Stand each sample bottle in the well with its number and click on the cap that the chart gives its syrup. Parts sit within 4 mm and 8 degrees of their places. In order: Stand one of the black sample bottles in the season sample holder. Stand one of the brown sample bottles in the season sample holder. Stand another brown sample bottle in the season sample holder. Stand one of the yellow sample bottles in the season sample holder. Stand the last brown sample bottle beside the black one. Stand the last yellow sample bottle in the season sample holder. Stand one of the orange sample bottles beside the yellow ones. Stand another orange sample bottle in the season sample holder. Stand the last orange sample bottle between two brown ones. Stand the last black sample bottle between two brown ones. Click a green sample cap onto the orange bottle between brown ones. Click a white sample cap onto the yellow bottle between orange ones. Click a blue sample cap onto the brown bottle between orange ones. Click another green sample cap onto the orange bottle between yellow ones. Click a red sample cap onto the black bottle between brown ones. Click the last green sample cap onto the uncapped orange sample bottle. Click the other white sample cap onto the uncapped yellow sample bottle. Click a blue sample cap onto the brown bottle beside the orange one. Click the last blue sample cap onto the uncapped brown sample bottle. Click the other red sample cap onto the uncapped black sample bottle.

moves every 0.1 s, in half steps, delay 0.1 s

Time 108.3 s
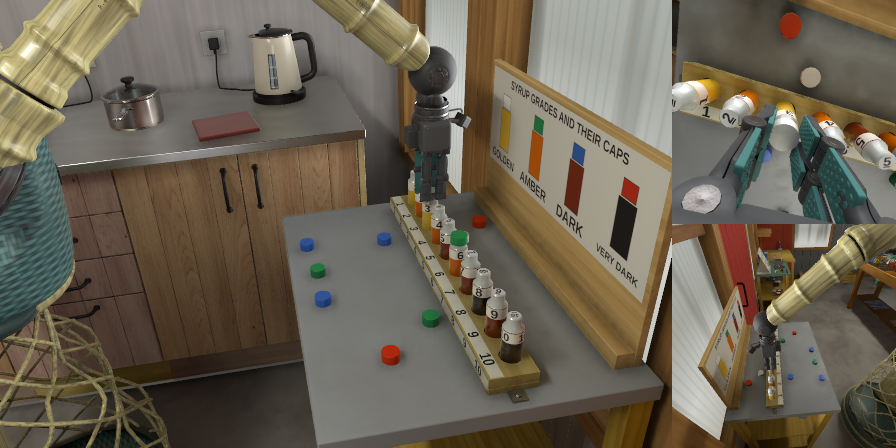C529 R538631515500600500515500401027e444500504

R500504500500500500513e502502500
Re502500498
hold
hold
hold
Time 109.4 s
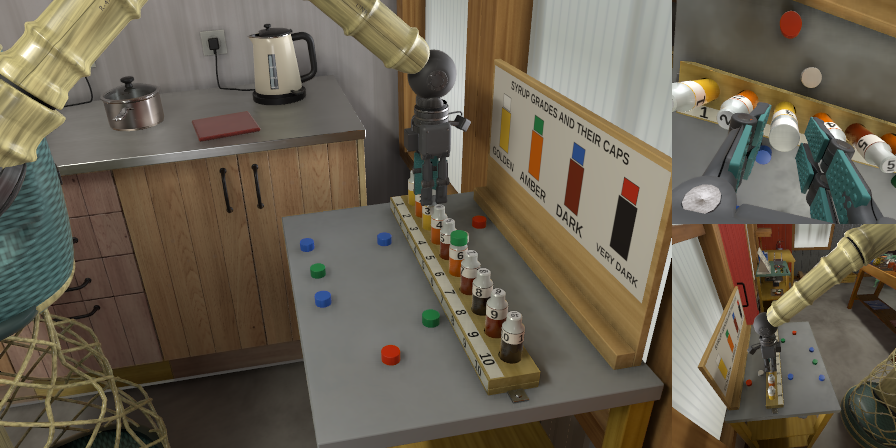C529 R538632515500600500515500401040e444499504

R482454500
R466466499
R450492499
R436520499
R428548499
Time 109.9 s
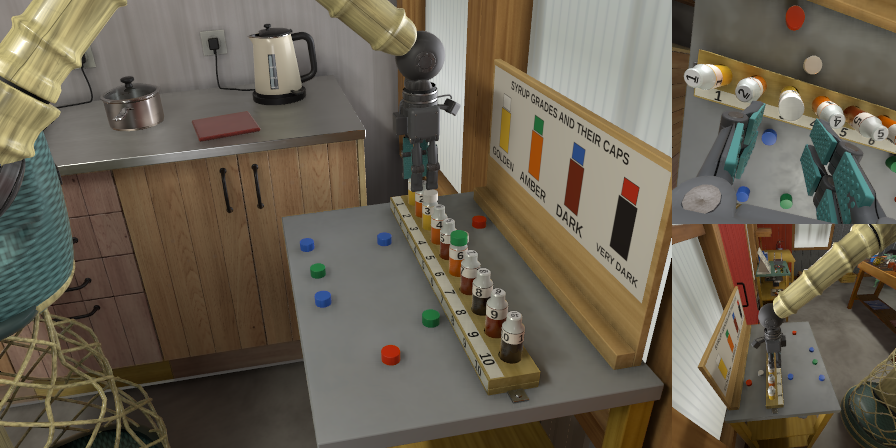C529 R531624514500600500515500401051e437493503

R428566499
R446572499
R464568501
R482554498
R492536500
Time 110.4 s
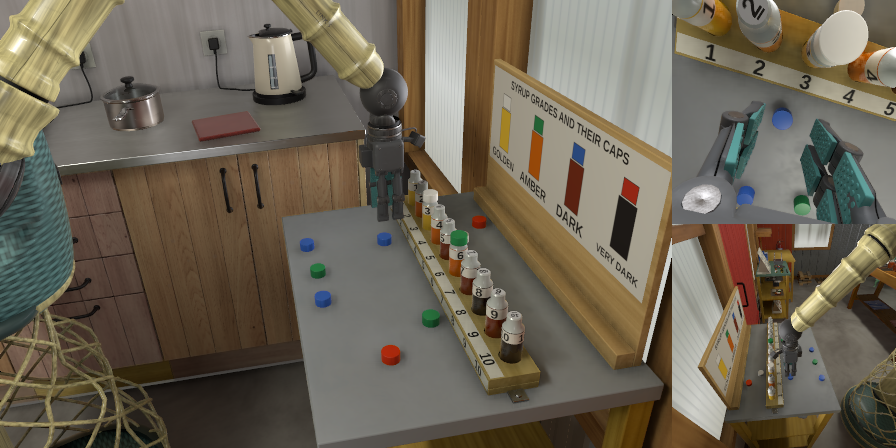C529 R515641514500600500515500401051e436493505

R498516500
hold
hold
hold
R500512500
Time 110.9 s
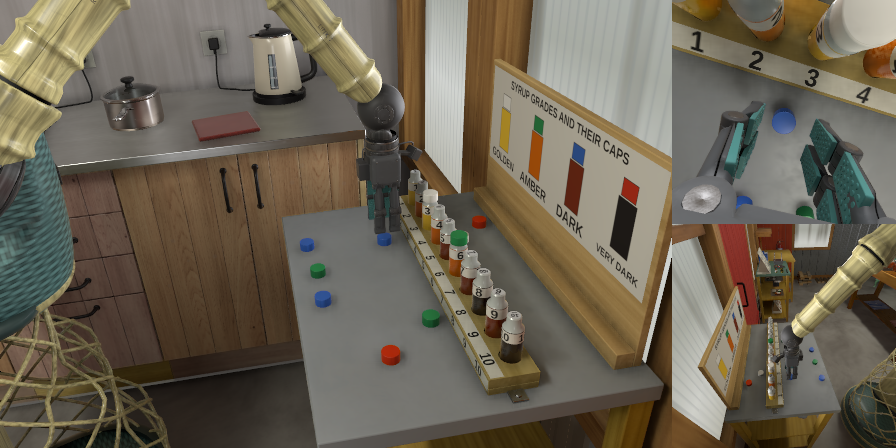C529 R514645514500600500515500401051e439496506

R500526502e510518512
R500534502e512522514
R500532500e516520508
R498528500e516516502
R498522500e512512500
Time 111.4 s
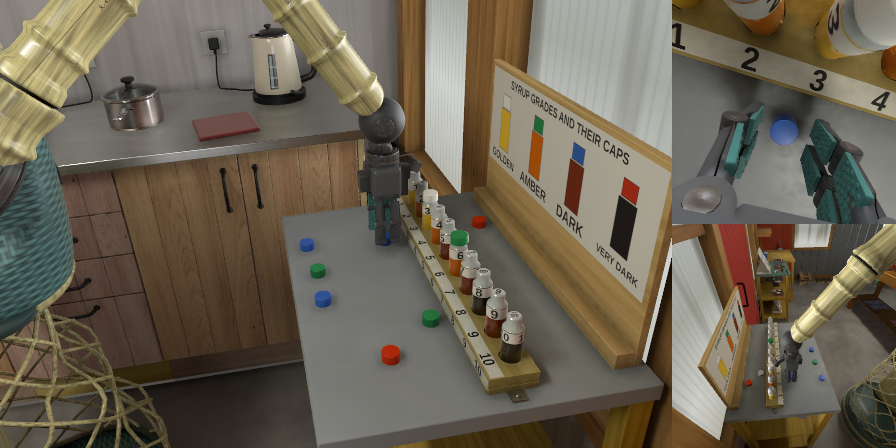C529 R514653514500600500515500401051e442500508

Re506508500
hold
R500498500500500500460
R500500500500500500460
R500500500500500500460
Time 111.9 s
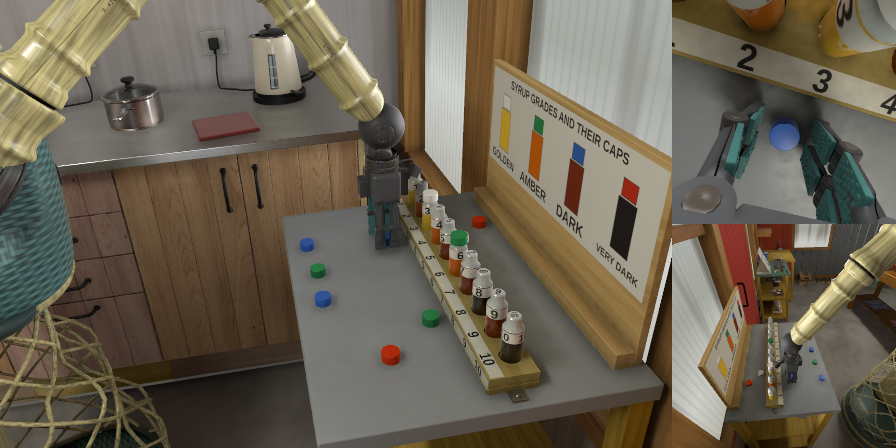C529 R514655514500600500515500401035e443501508

R500500500500500500466
hold
hold
R498496500
R500480500
R502456498
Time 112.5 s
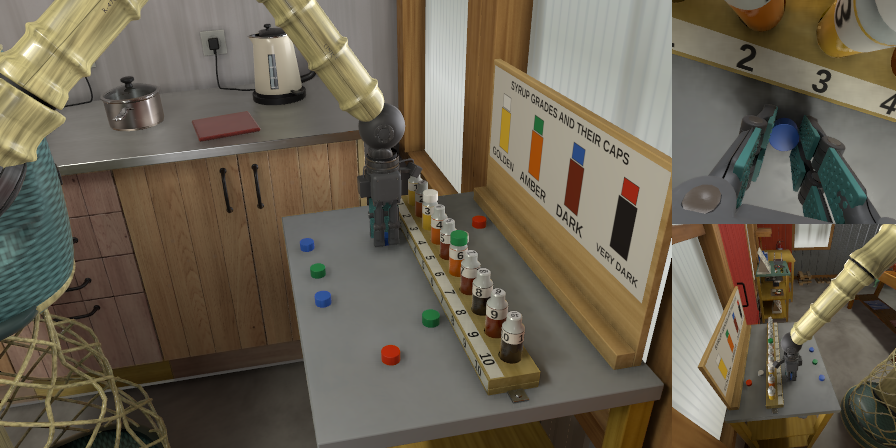C529 R514654514500600500515500401027e443501508

R508428492
R516408484
R530404471
R543414457
R557436443
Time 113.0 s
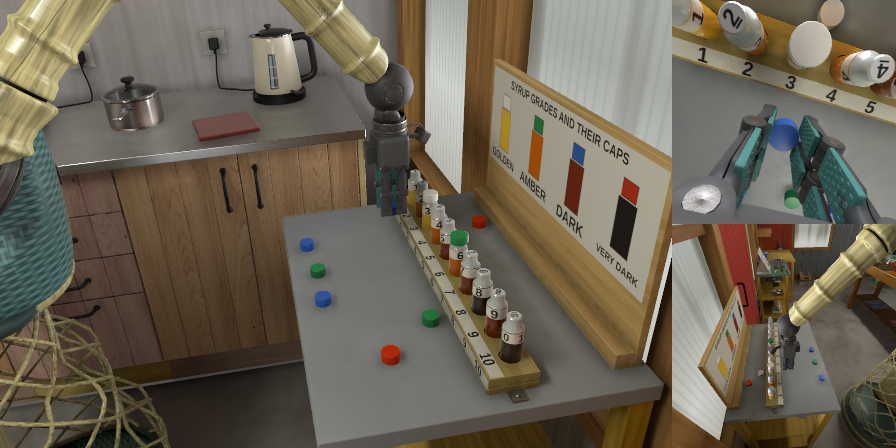C529 R519633509500600500515500401027e436491503

R569452433
R573468429
R571476429e537514463
R559486439e534516471
R545494455
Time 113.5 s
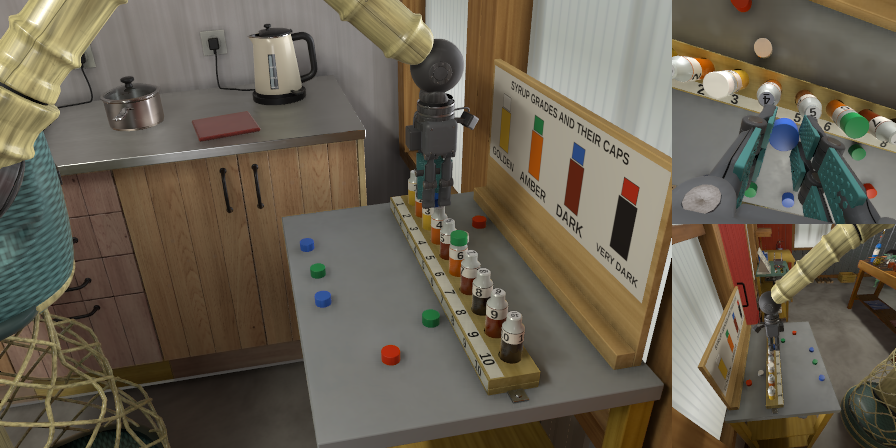C529 R537622491499600501515501401027e443491491

R526510476
R508520492
R500516502
hold
hold
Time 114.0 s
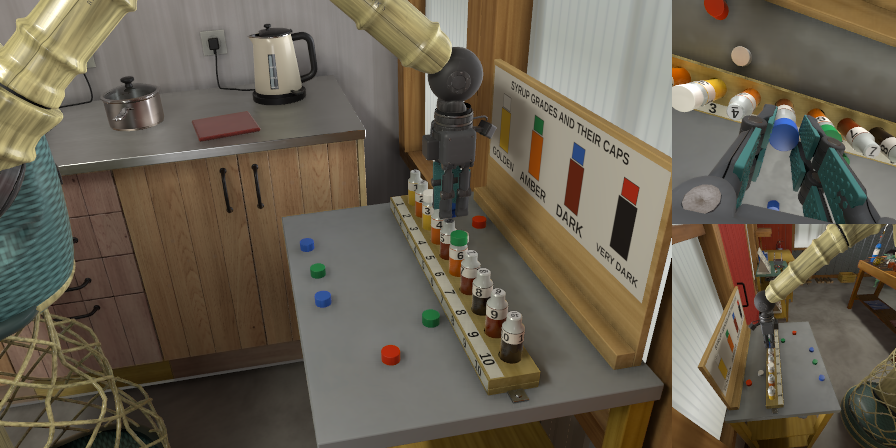C529 R542625486500600500515500401027e448494487

hold
R500510500
R498520500
R498526500
R498526500
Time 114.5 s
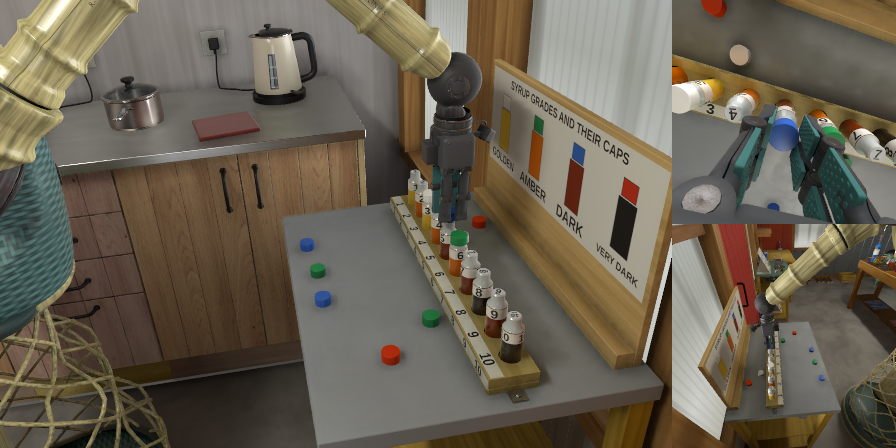C529 R542628486500600500515500401027e449495487

R500524498
R500524498
R498522500
R498528500
R498530500
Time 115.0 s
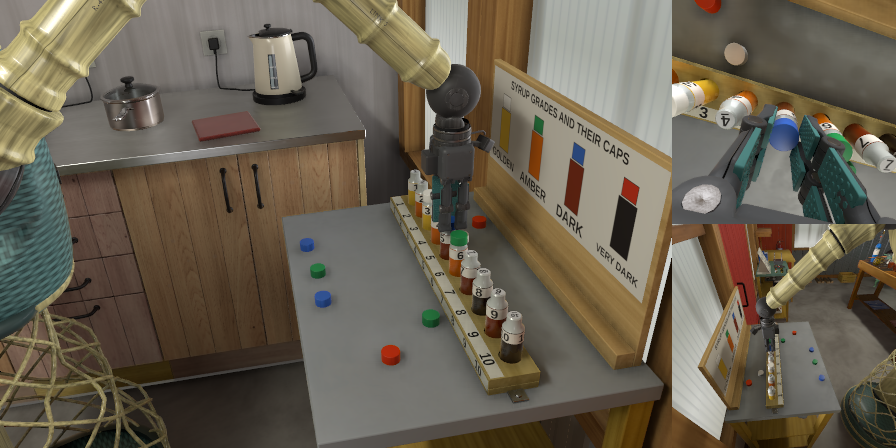C529 R542632486500600500515500401027e451497487

hold
R498530500
hold
R498526500
R498510500
R498492500
R498488500
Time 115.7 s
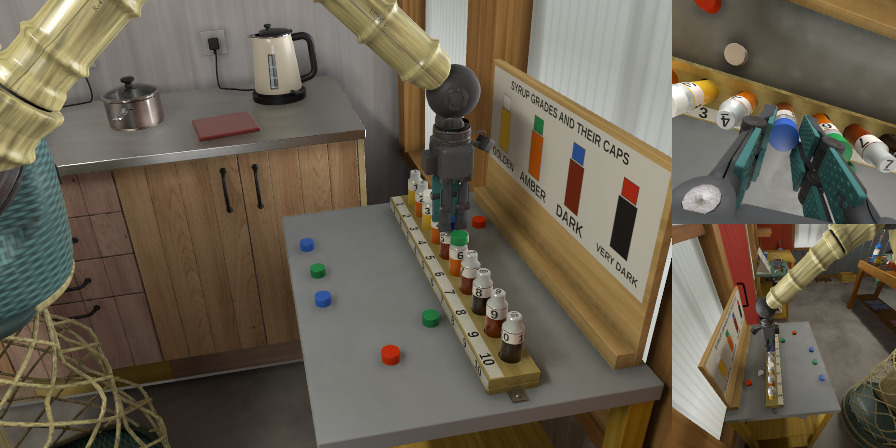C529 R542632486500600500515500401027e451497487

hold
hold
hold
R500498500
R500500500
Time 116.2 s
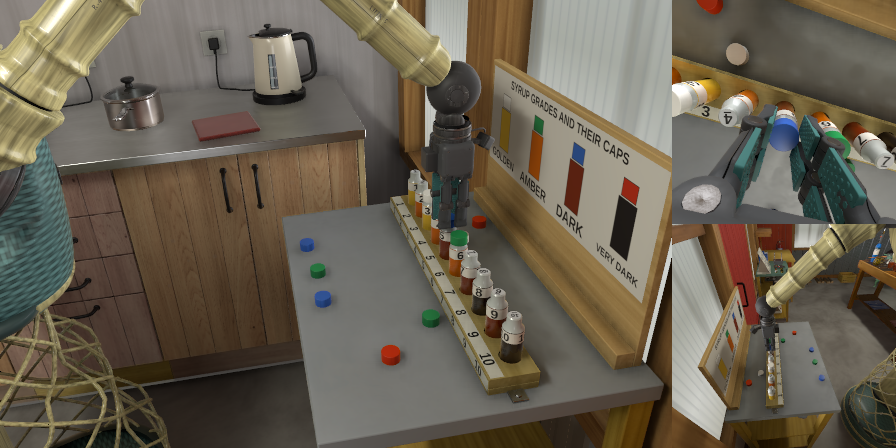C529 R542630486500600500515500401027e450496487

R498506500
R498510500
hold
R500502500498500500513
hold
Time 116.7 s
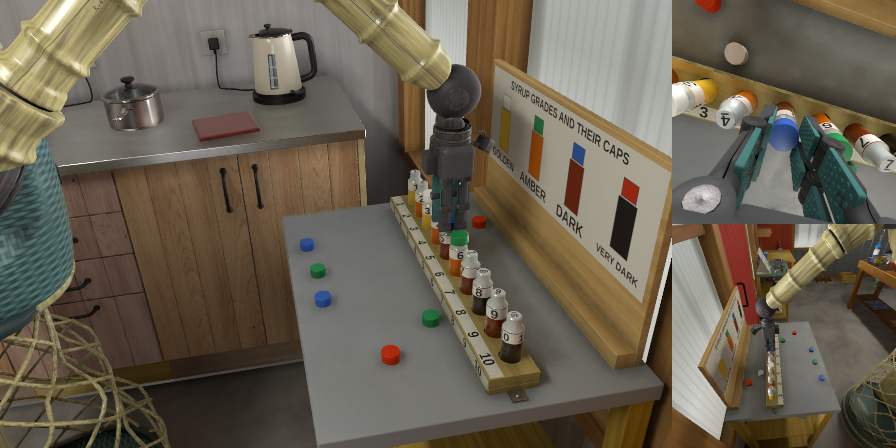C529 R542632486500600500515500401027e451497487

hold
hold
R498488500
R498470502
R496460502
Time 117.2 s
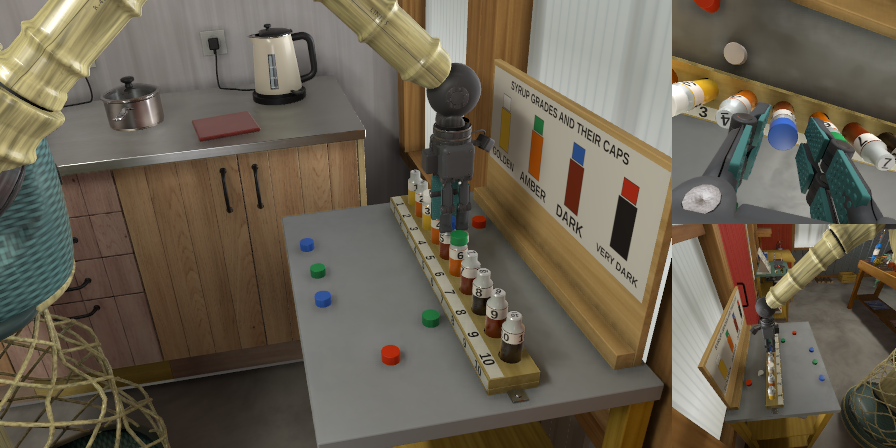C529 R542631486500600500515500401040e450497487

R488462500
R470478501500500500511
R446498503
R422514505e462470511
R406522504e460470511
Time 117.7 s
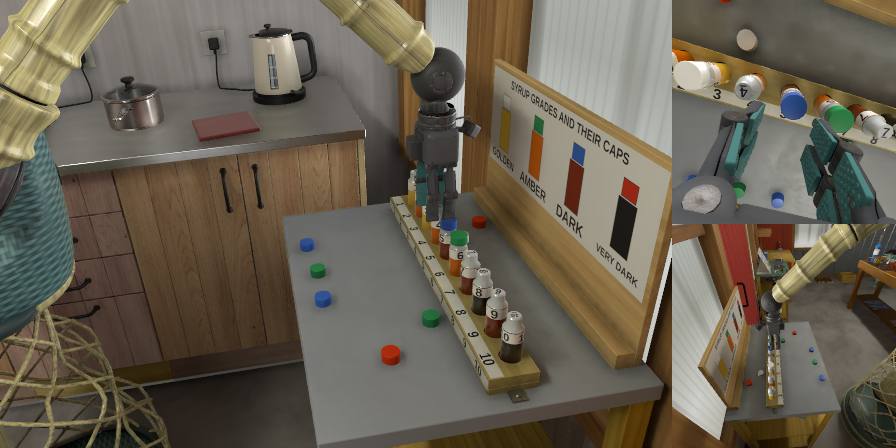C529 R531626487500600500515500401051e442488488

R400526504e462472509
R402530504e464474507
R402534504e470478505
R402534504e472480502
R402534504e476484502
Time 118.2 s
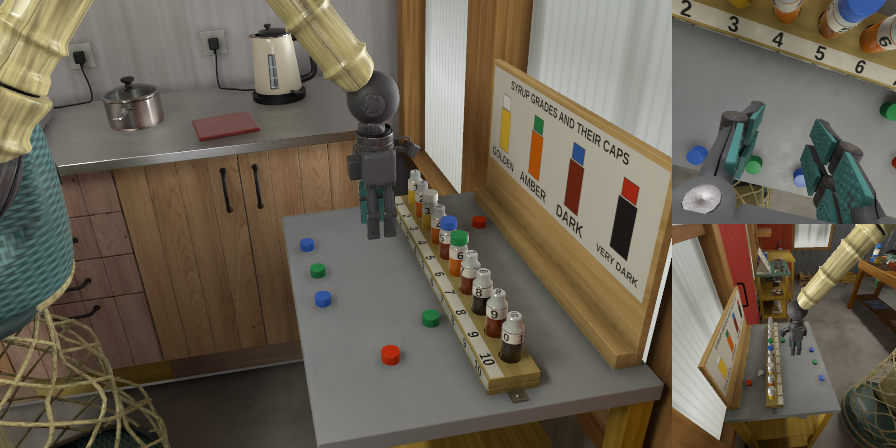C529 R507634487500600500515500401051e434482489

R402534504e478486500
R410534504e486490498
R424532503e494494498
R444526503e500498498
R464522501e506504498
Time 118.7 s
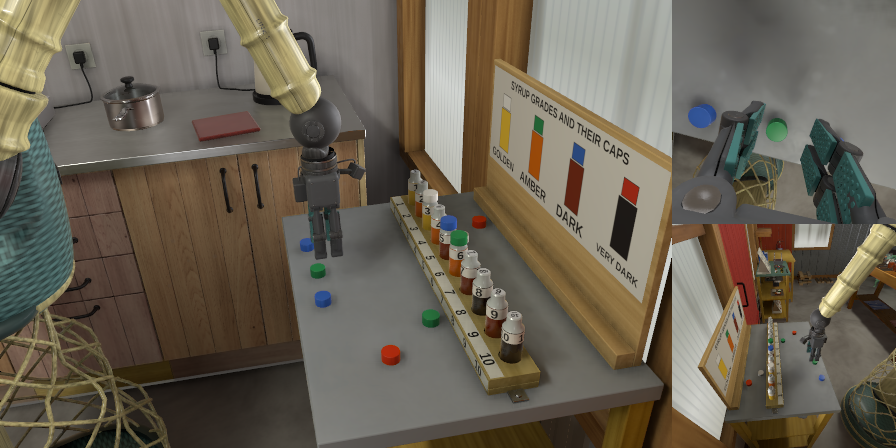C529 R484643488500600500515500401051e429479489

R480516500e506504498
hold
hold
hold
hold
hold
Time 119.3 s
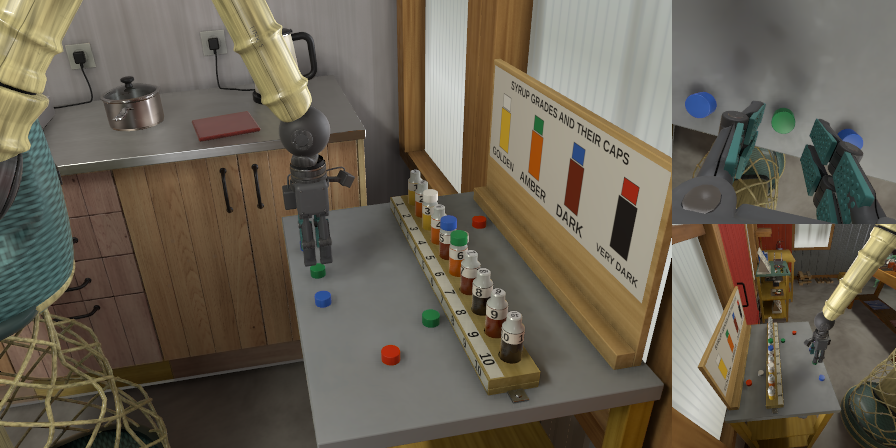C529 R480646488500600500515500401051e430479489

hold
R500500500
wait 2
R500512502
R500526502
R500534500
R500534500
R498528500
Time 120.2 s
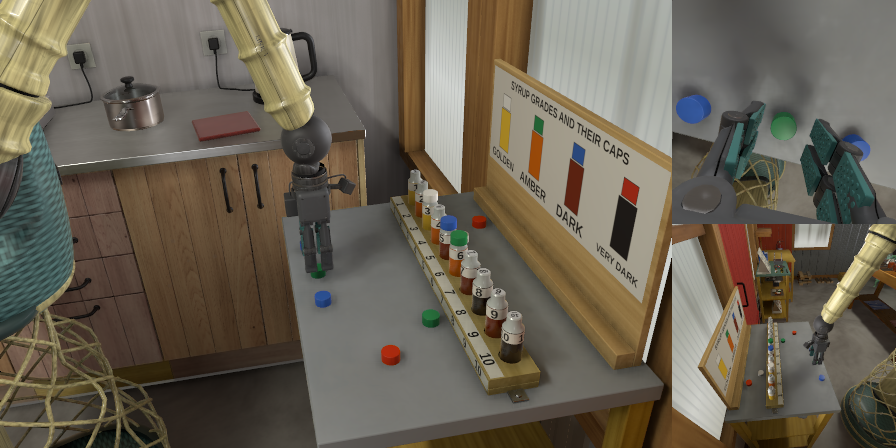C529 R481650488500600500515500401051e434482489

R498522500
R498512500
hold
hold
R500498502500500500460
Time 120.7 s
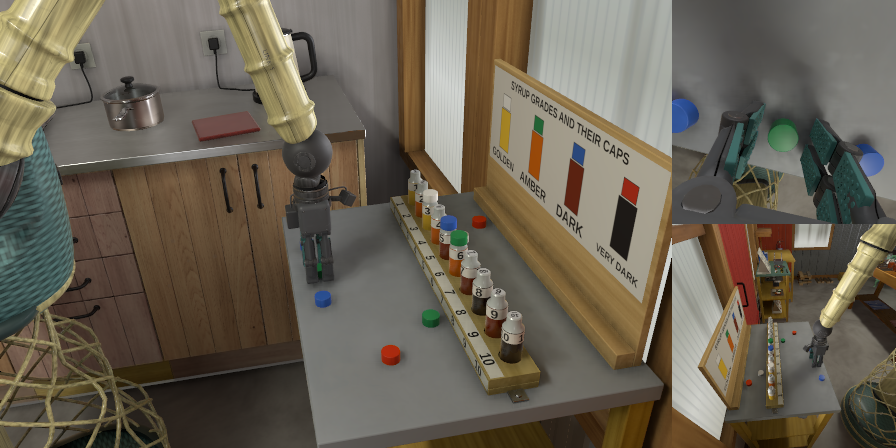C529 R480655488500600500515500401051e438486489

R500498502500500500460
R500500500500500500460
R498500500500500500463
hold
hold
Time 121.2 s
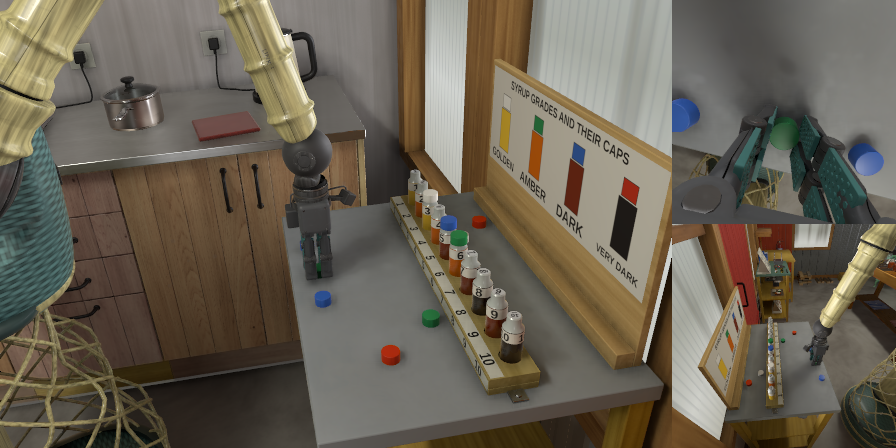C529 R480655488500600500515500401027e438486489

R500498500
R500482500
R502466502
R514460512
R530462523
R553462537
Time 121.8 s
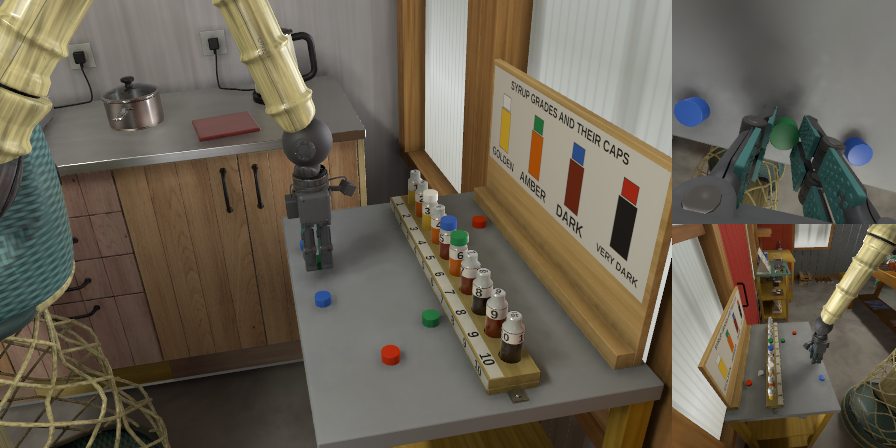C529 R481649489500600500515500401027e433482489

R569458549
R575458555e487510540
R575458557e493514538
R577460557e499516534
R577462555e505520530
